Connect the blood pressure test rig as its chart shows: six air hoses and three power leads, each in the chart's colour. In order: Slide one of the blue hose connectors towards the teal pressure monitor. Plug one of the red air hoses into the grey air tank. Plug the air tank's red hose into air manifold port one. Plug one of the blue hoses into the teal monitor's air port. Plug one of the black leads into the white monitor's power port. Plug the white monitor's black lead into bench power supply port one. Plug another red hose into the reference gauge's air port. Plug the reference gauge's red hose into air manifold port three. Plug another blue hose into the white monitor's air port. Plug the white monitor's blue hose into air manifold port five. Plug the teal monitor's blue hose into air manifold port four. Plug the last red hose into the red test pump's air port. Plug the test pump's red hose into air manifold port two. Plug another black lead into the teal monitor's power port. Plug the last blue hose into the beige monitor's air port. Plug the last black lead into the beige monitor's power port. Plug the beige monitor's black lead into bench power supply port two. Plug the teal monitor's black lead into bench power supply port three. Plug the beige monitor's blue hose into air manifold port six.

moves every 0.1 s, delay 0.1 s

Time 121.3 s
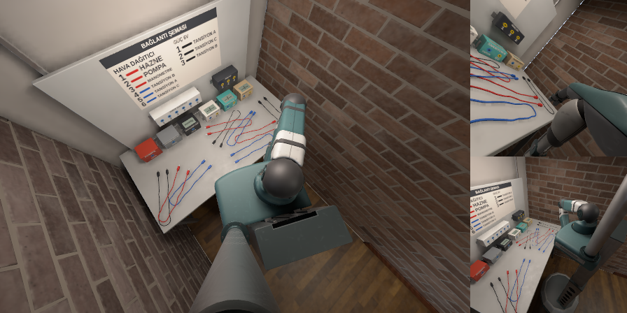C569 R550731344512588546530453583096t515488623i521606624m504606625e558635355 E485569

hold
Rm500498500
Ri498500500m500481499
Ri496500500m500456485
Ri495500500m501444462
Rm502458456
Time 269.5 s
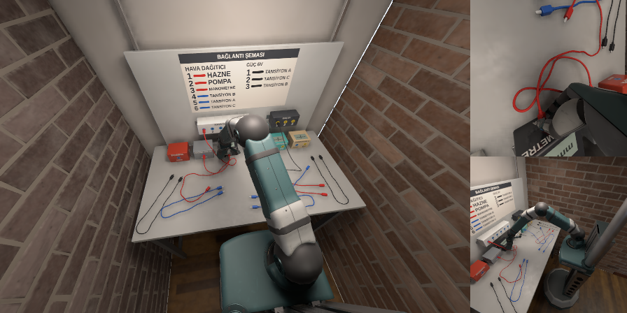C550 R488696416539569561426563476000t519537624i516555626m506545563e511580336 E493550

R501498508
Ri509458474
R502499508
R500500505
R498501502
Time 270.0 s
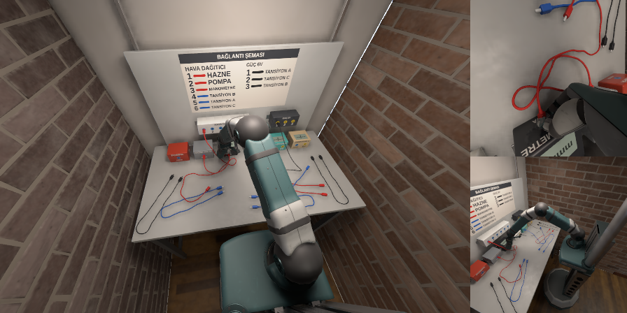C550 R488696417539569560426563476000t520538623i516557627m506545563e511580336 E493550

R498501500
R499501498
R499501498
R499500499
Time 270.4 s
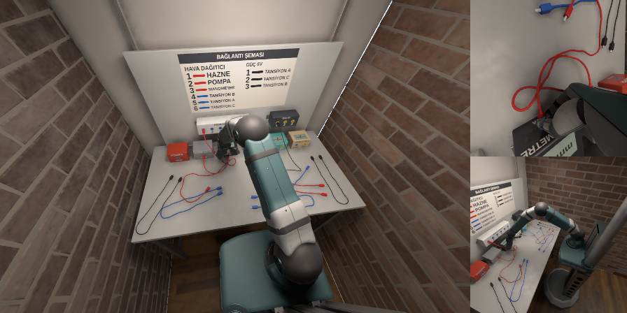C550 R487696416539569561426563476000t519537624i516557627m506545563e511579335 E493550

R499500499
hold
Rt501537480
Rt500527488i507468484m500500502
Rt497505497i502493495m500500505
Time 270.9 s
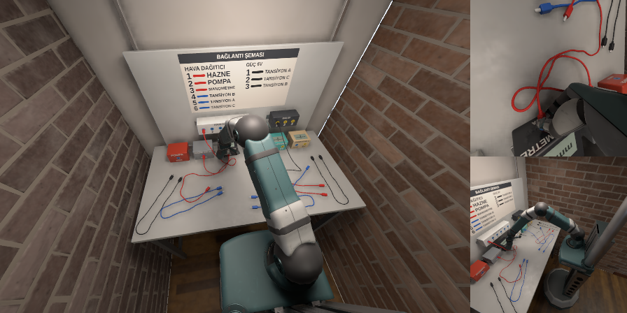C550 R487696416539569561426562476000t519537624i516557627m506545563e510579335 E493550

Rt496489500i500511499m500498508
Rt496487500i499514499m500499509
Rt496487500i499515499
R501500500t498493501i499507500m500500502
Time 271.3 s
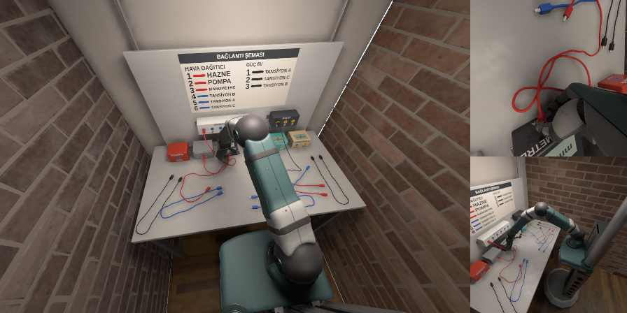C550 R487696416539569561426562476014t516526624i516567625m506543572e510579335 E493550

Rt500498500i500501500m500500502
Rt500501500m500500501
hold
R499499499
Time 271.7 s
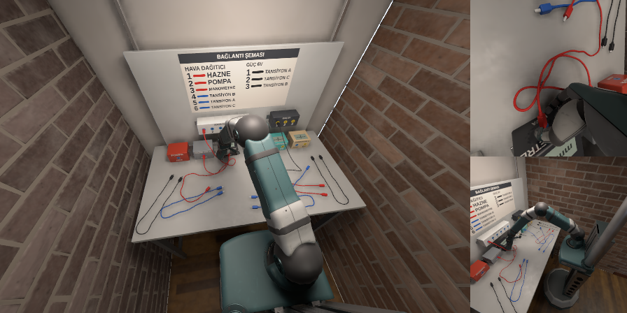C550 R487696416539569561426562476019t515523624i515571625m506543574e511579335 E493550

R497493493
R494485485500499500500
R490475476501499501500
R487467470502500503500
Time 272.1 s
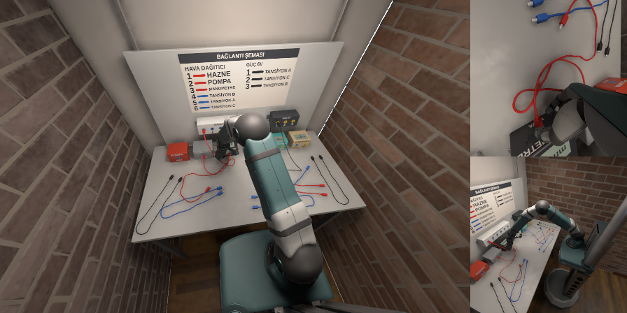C550 R485690410537569562425562476019t515523624i515571625m506543574e510572330 E493550

R484463467504503506500
R481461466505505508500
R479463465505507511500
R477468463505509513500
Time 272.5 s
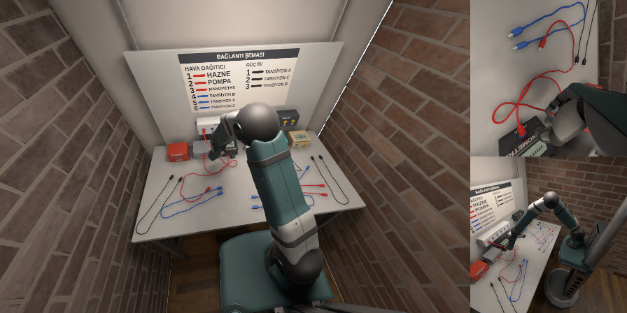C550 R477674395533569565417554485019t515523624i515571625m506543574e511557315 E493550

R476476458505510516500
R475485453505509518500
R477495450504509520500
R480505450503508521500
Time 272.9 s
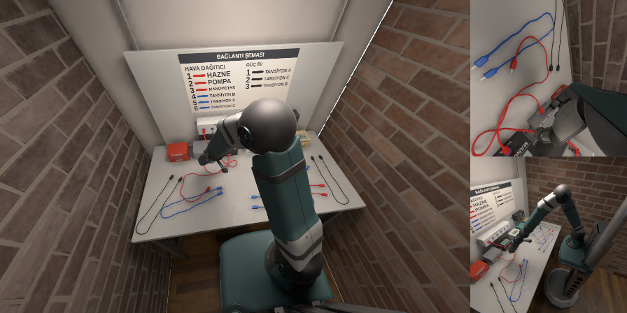C550 R467667376524572566405530501019t515523624i515571625m506543574e513548302 E493550

R483519454501507521500
R486530461500506520500
R490537475500505514500
R494538490500503508500
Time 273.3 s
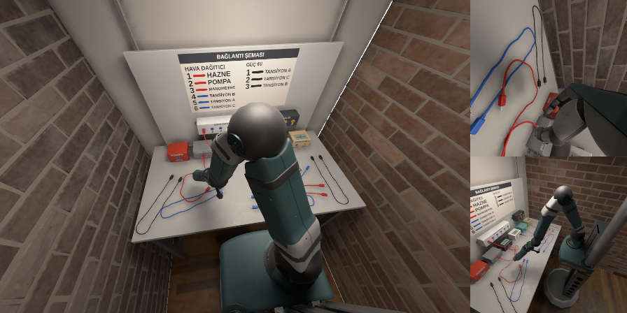C550 R461678361510575565401504511019t515523624i515571625m506543574e505552304 E493550

R497531498500502504500
R499521501
R500510501
R500503500
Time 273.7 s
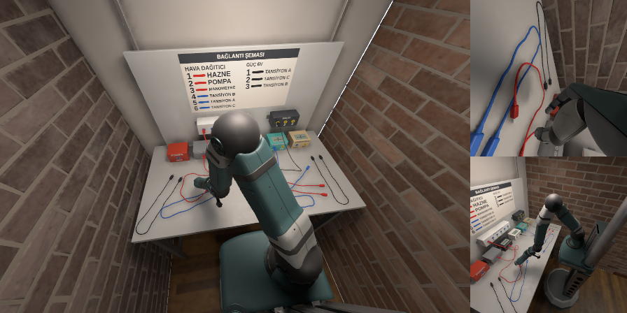C550 R460688360508576565401500512019t515523624i515571625m506543574e499560310 E493550

hold
hold
R500507497
R500515494500499500500
R499523492
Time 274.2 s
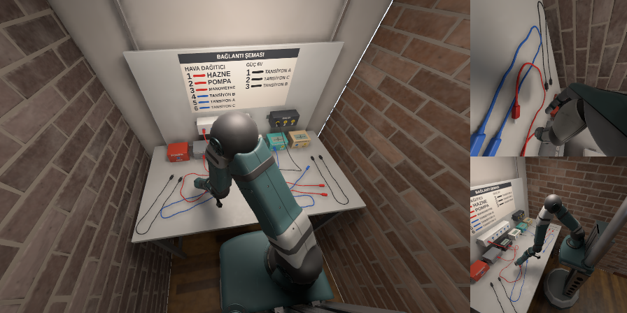C550 R460690359508576565401500512019t515523624i515571625m506543574e497562312 E493550

R499527492500499500500
R499526493500499500500
R500521496
R500515498
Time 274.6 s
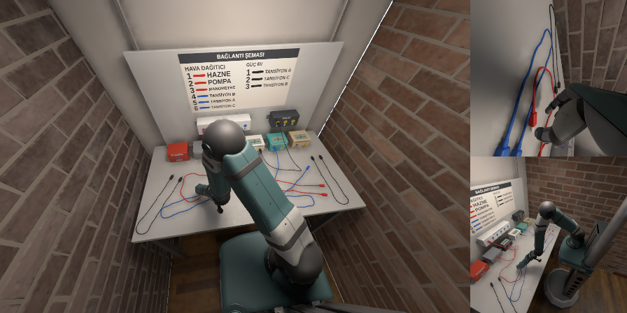C550 R460701356507576565401500510019t515523624i515571625m506543574e491571316 E493550

R500510499
hold
hold
Rt501500500
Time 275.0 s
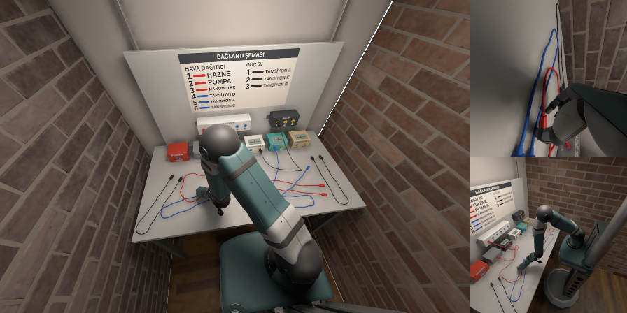C550 R460704356507576565401500510019t514523624i515571625m506543574e490574318 E493550

R500501500
Rt501504500i500496500
hold
Ri500496500
Rt501504500i500496500
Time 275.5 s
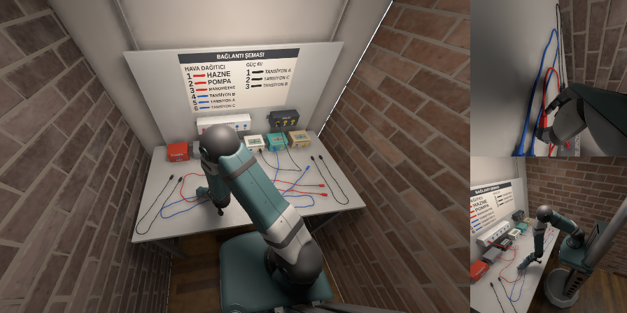C550 R460704356507576565401500510016t514524624i516568625m506543574e490574318 E493550

Rt501504500i500496500
Rt501505500i500495500
Rt501505500i500495500
Rt501505500i500495500
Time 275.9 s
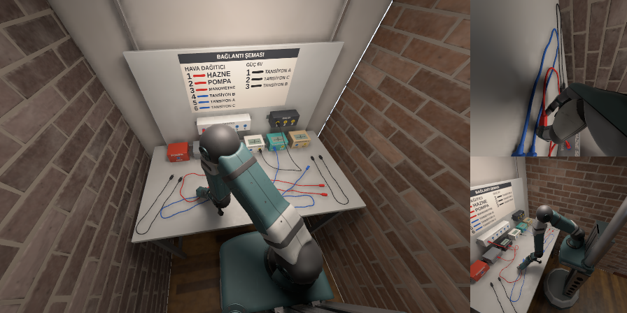C550 R460704356507576565401500510011t514527624i516563625m506543574e490574318 E493550

R499501499t501506500i500495500
Rt502506500i500498500
R499500500500500500500t502507500i500500499
Rt502506499i501495499
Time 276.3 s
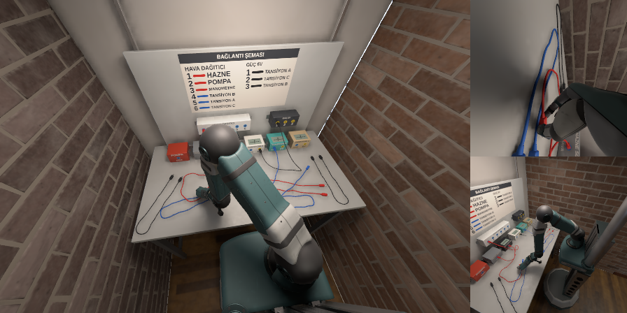C550 R460705356507576565401500510007t513530625i515560626m506543574e490574318 E493550

Rt503513496i502487496m500500498
Rt503519493i503480493m500500497
R500501500t504521492i504479492m500500497
Rm500500497
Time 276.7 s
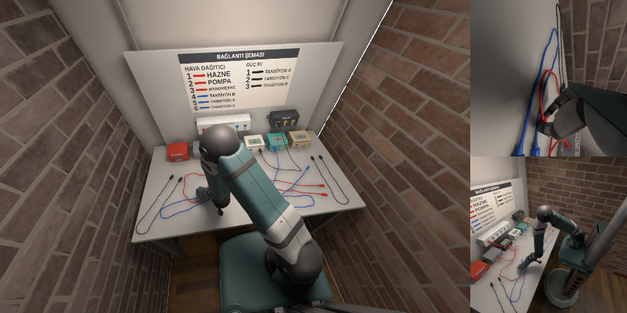C550 R460705356507576565401500510002t513533624i516557625m506544572e490574318 E493550

Rt504520493m500500497
Rm500500497
Ri494485493m500500497
hold
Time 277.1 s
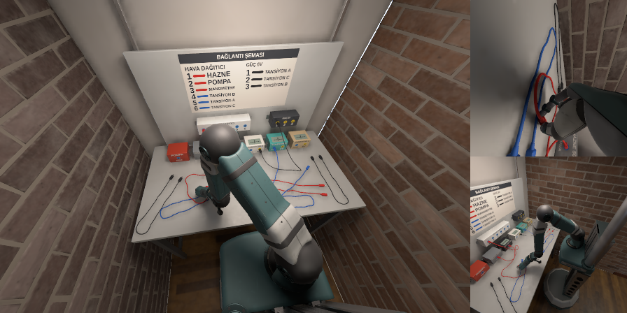C550 R459703357506576565401499510000t508536623i526551624m506544568e490573317 E493550

Ri495486493m500500497
hold
Ri502482492m500500497
hold
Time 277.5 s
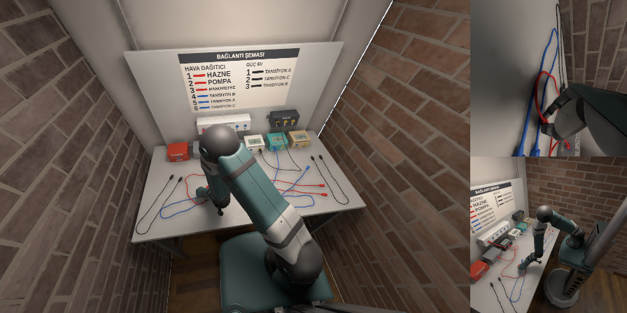C550 R460705356507576565401500510000t508534624i516555625m506544565e490574318 E493550

Rt507519493i503481491m500501498
hold
hold
Rt506518494i497485493
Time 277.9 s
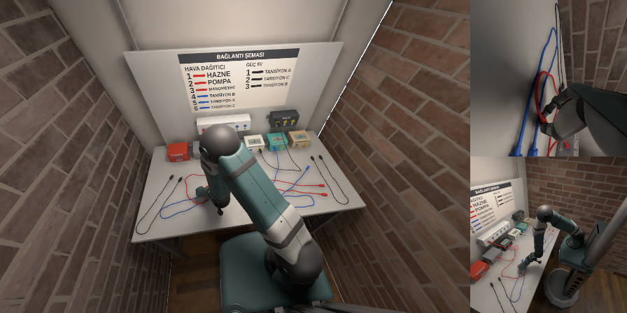C550 R459704357506576565401499510000t507536623i523553624m506545563e490574318 E493550

hold
hold
R500501500t511517495i502482492
hold
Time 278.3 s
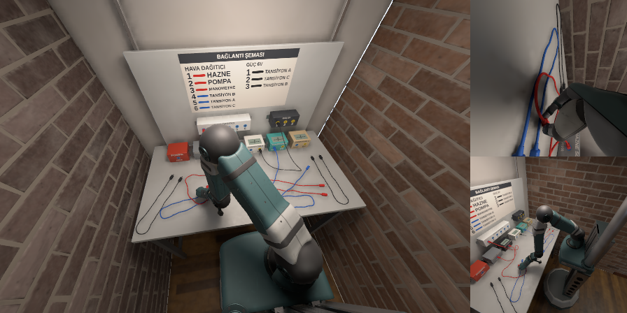C550 R460705356507576565401500510000t504535623i516554625m506545563e490574318 E493550

Rt506510498i502489496
Rt500501500i500499500
Rt499498500i499502500
Rt500497500i499505500
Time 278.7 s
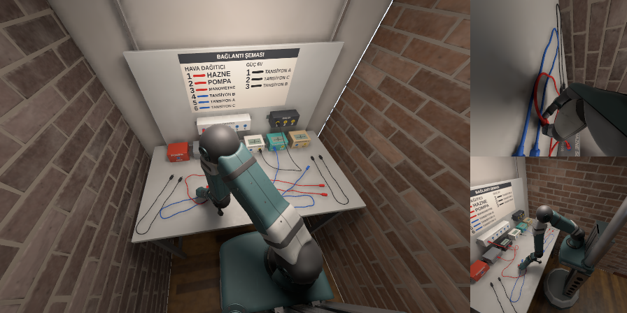C550 R460705356507576565401500510001t504533623i517554625m506545563e490574318 E493550

Rt503492500i499511500m500500502
Rt508490500i499515500
Rt509493501i499512500m500499507
Rt507498501i499505500m500499504
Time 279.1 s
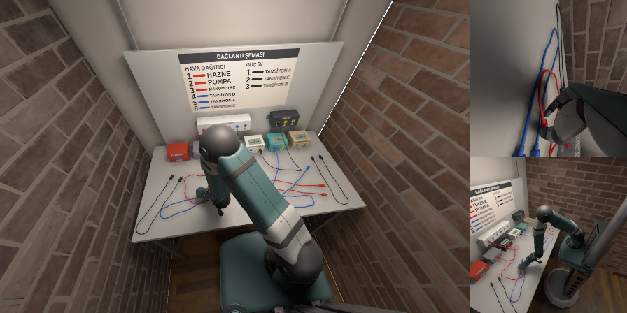C550 R460705356507576565401500510016t509525623i516567625m507545565e490574318 E493550

Rt505500501m500500506
Rt505501501m500500505
hold
Rt504502500
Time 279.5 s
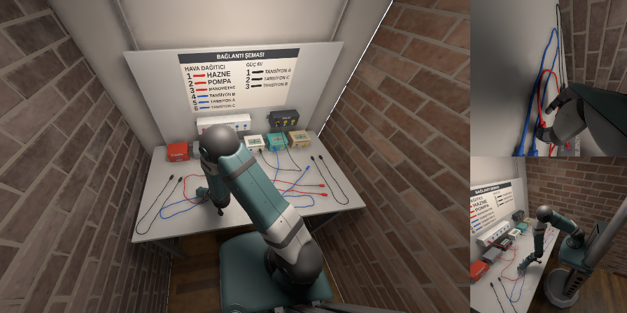C550 R460705356507576565401500510018t513523625i515570625m507544572e490574318 E493550

R500496500t504502500m500500501
R500487501t504502500
R499476503t503502500
R500467505500501500500t500501500
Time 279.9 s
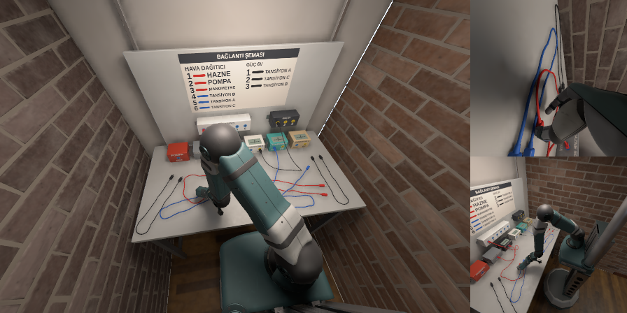C550 R460701356507576565401500510017t517525625i515570625m507543574e492569315 E493550

R501468507500502500500t498500500
R502476508t498499500
R501486507500501500500
R500494504
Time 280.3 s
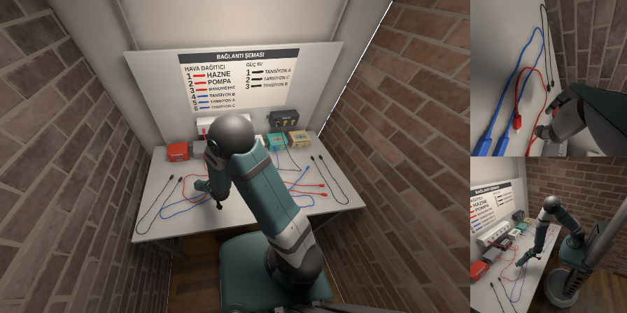C550 R460689359508576564401500512017t516525625i515570625m507543574e498560310 E493550

hold
hold
hold
hold
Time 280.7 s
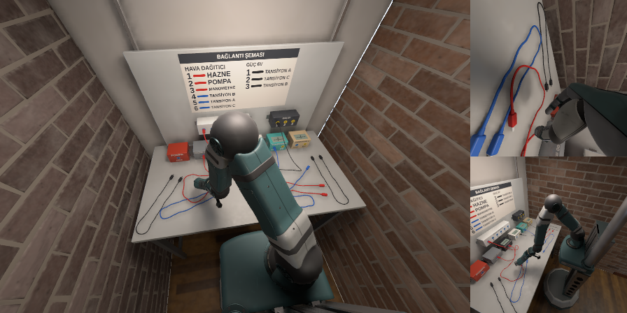C550 R460688360508576564401500512017t516524625i515570625m507543574e499560310 E493550

R501500500
hold
hold
hold
R503503502495505502500t499504500i500497501
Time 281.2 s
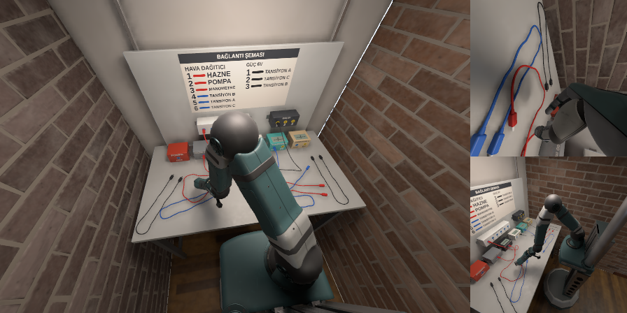C550 R460688360508576564401500512017t516524625i515570625m507543574e499560310 E493550

R506506505490509503500
R509507507486514504500t499502499i501500500
R511508507484516504500t501507498i501494498
R509506506487514503500t500501500i500498500
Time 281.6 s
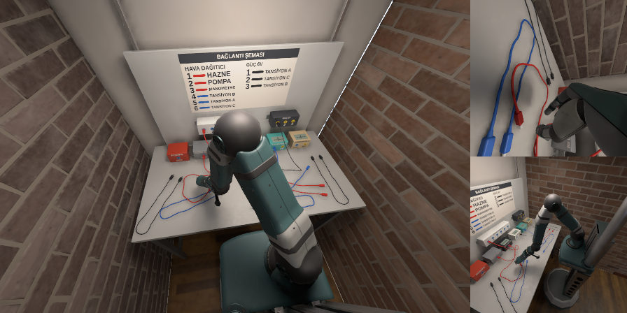C550 R464692362514587547405499531011t515529624i516567625m507543574e501560312 E493550

R506504504491509502500t500499500
R503501502496505501500t500497501
hold
hold
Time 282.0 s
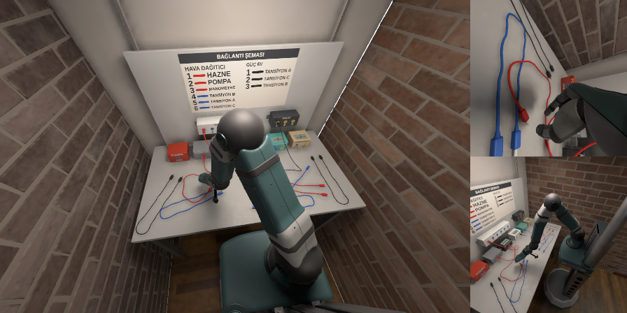C550 R465693362516591538408500539012t515528624i515566626m507543574e502560312 E493550

hold
R499505498500499500500
R498511496
R497516496500499500500
R497519496500499500500
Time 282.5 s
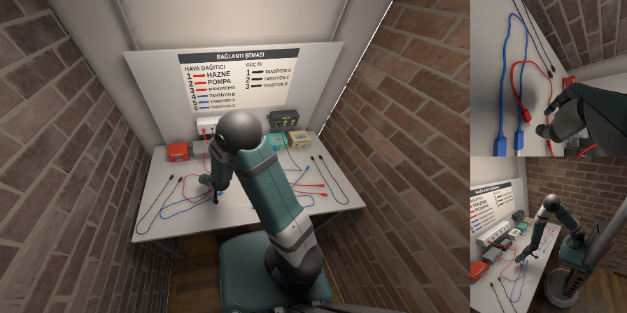C550 R465696361516591538408500538012t515528624i515566626m507543574e500563314 E493550

R498518497
R499515499
R500510500
R500507499500499500500
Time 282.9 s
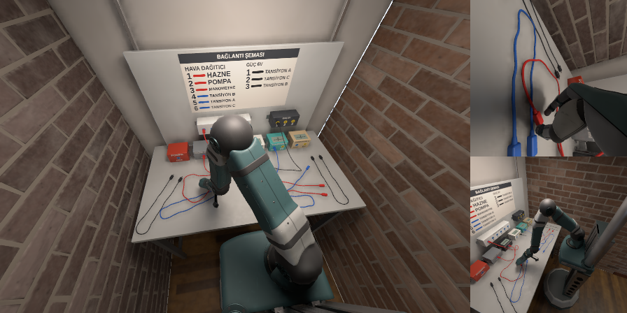C550 R464703361515591539407500537012t515528624i515566626m507543574e497568318 E493550

R499503496
R499501494500499500500
R499500492500498500500
R498500493
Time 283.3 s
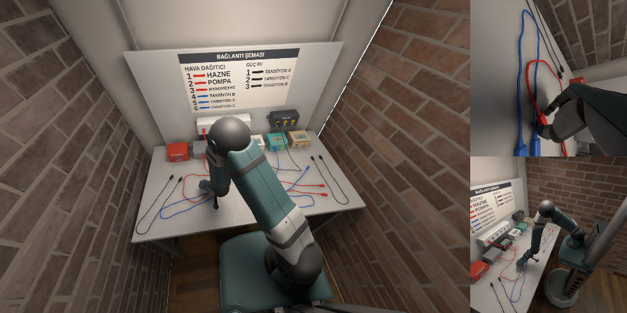C550 R464704359515591539407500536012t515528624i515566626m507543574e495569317 E493550

R498500496500499500500i500499499
hold
R500500499
Rt500501500
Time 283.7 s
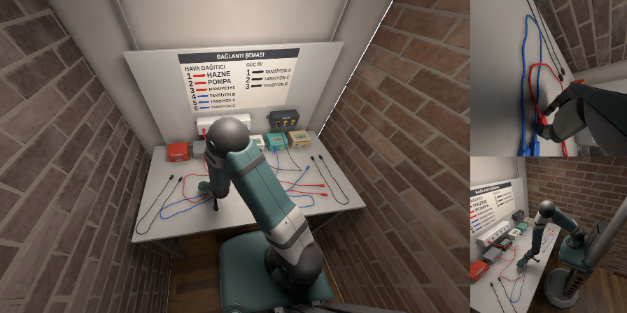C550 R463704357515591539406500535011t515528625i515565625m507544574e495568317 E493550

hold
Ri500501501
Rt500506500i500497501
hold
Rt500506500i500494500
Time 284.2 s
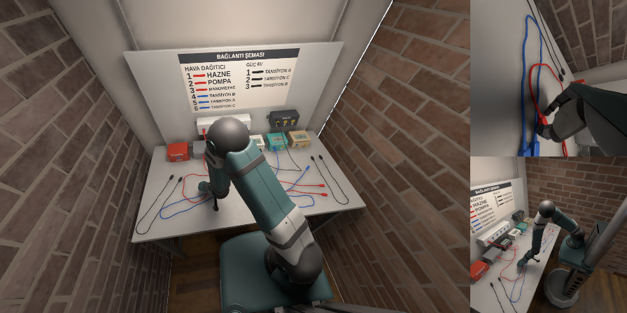C550 R463704357515591539406500535009t515530625i515564626m507544574e495568317 E493550

Rt500506500i501493500
Rt500505500i501493500
Rt501504499i501495499
Rt501511496i502488495m500500498
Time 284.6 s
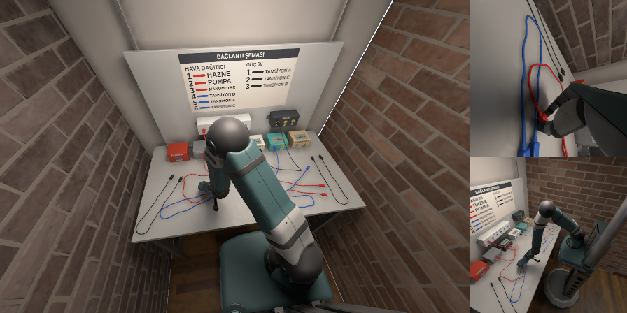C550 R463704357514591539406500535002t515534625i515560627m507544574e495568317 E493550

Rt502518493i503481492m500500497
Rt501515494i502485494m500500497
Rt501509497i502491497m500500497
Rm500500497
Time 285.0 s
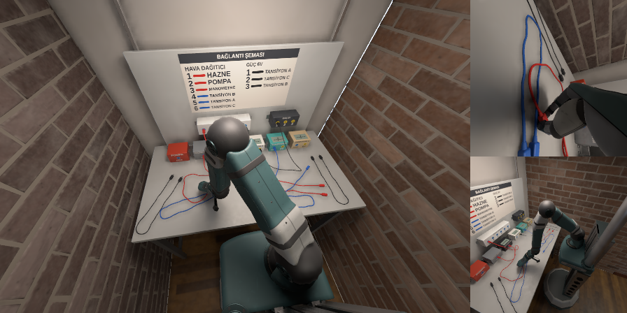C550 R463704357515591539406500535001t515535624i516559626m507544571e495568317 E493550

R500501500m500500497
Ri501491497m500500497
R500501500t501511497i501490497m500500497
Rt501513496i501488496m500500497
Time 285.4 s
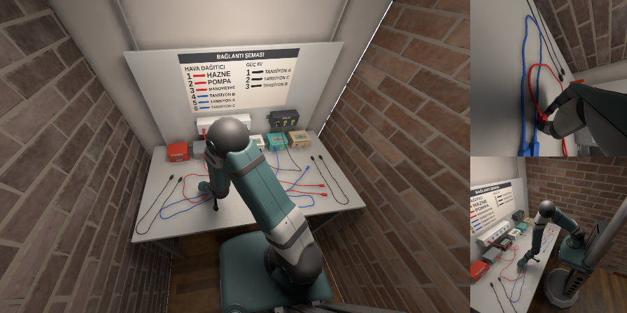C550 R463704357514591539406500535002t515535624i516559626m507544567e495568317 E493550

Rt501515495i502486495m500500497
Rt502517494i503484494m500500497
R500497501t503523491i504478491m500501498
R500490502t503525490i504476490
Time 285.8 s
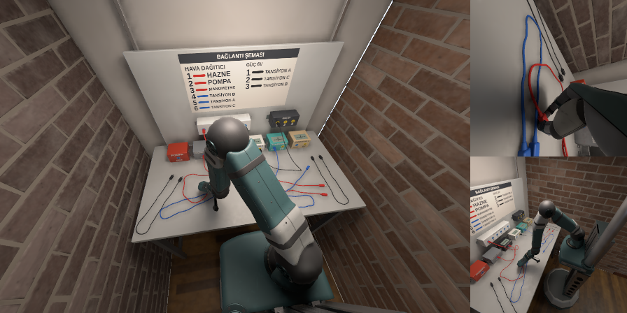C550 R463704357515591539406500535001t515535624i516558626m507544564e495568317 E493550

R499481503t503522492i503479491
R499473503500500499500t502514495i500486494m500501499
R500465505500499498500t503511497i500489496
R502457507501499497500
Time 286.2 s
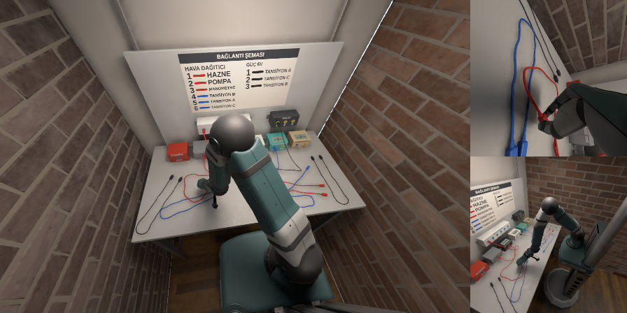C550 R463695358515591539406501535002t514535624i516559625m507545563e501560311 E493550

R504451509501498496500
R507448509500498495500t502513496i502488496
R510446508500498495500t502516494i502485494
R513446507500497494500t503518493i503483493
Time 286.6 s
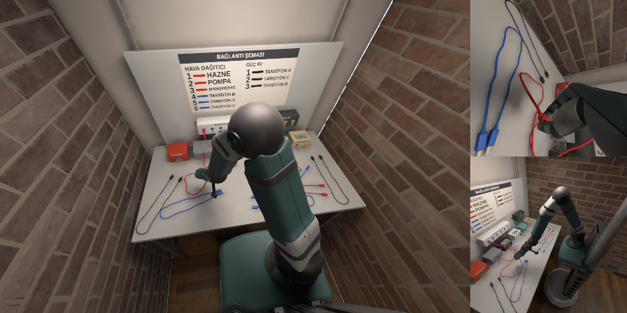C550 R465674362519589541405506532002t515535624i516559626m507546562e513546298 E493550

R515447505500497493500t503520492i504480492
R518448504500497493500t503522491i504478491
R520448502500496493500t503524490i503476489
R522449499500496493500
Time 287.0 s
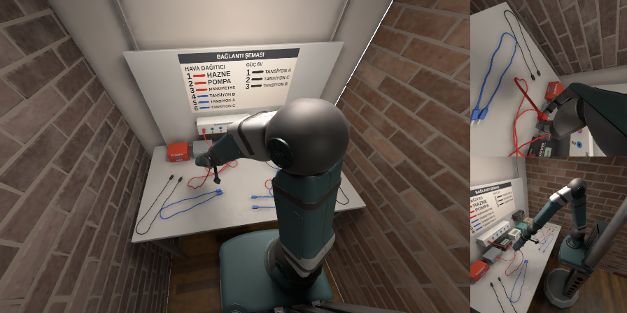C550 R472651363526587542405515527001t515536624i519559626m507546562e526539283 E493550

R524450496500496493500i502475489
R525451494500496493500t505524490i504476489
R526451492499496493500
R528453489499496493500
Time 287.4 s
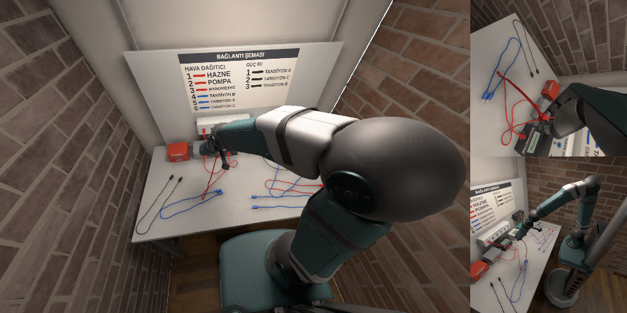C550 R482630361531584544405524521001t515536624i518559626m507546562e538536267 E493550

R523464496499494491500
R515482511498492489500
R504503528497490489500
R494522539497490490500
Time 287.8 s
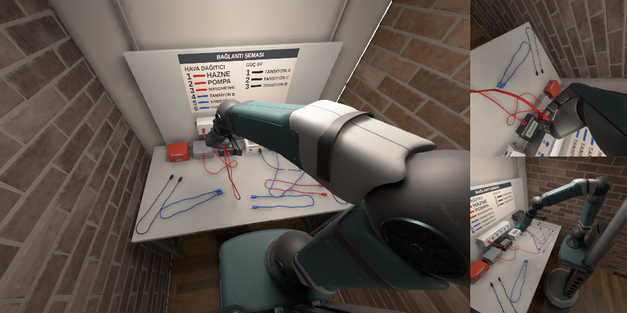C550 R489617362537580547408537511001t515536624i519559626m507546562e538536267 E493550

R490533542498490491500
R490536542499490492500
R490538540499491493500t506523490
R491539540498492494500
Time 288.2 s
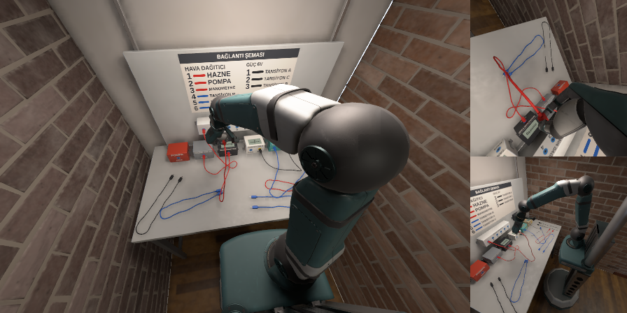C550 R486631379541577549413549496001t515536624i519559626m507546562e526540289 E493550

R491538541499492495500
R491537542499493495500
R492534543499495496500
R492530546499497497500
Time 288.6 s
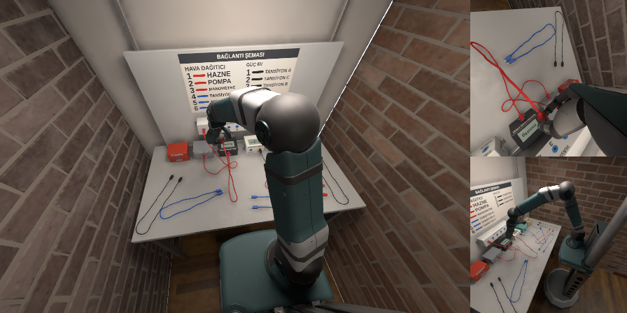C550 R482647396542575551418555485001t516536624i519559626m507546562e517551309 E493550

R493524545
R495517539
R496510530501500500500
R497505520
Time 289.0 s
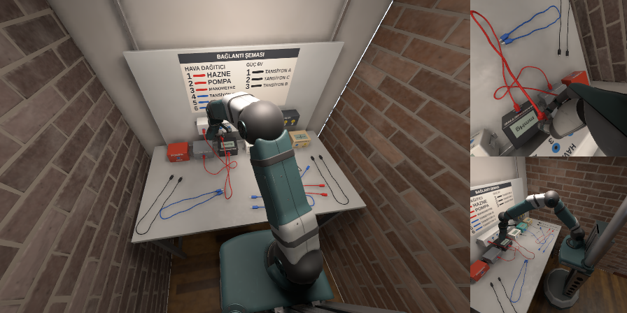C550 R480656414543575551420557483001t517536624i519559626m507546562e512563323 E493550

R498502512
R500501505t505520492i501478490
Rt504513495i499485494
R500500500t504510497i499488496
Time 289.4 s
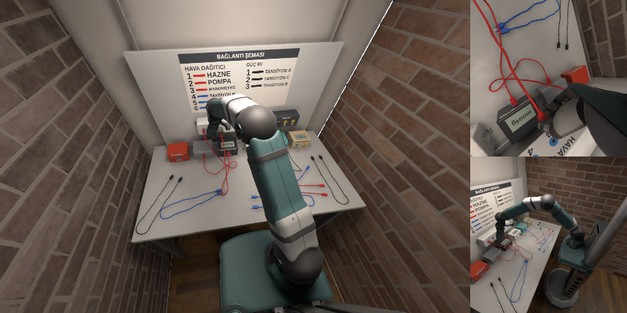C550 R479657418543575551420557484001t517536624i518559626m507546562e512566325 E493550

Rt502511497i500489496
Rt500511497i501490497
hold
hold
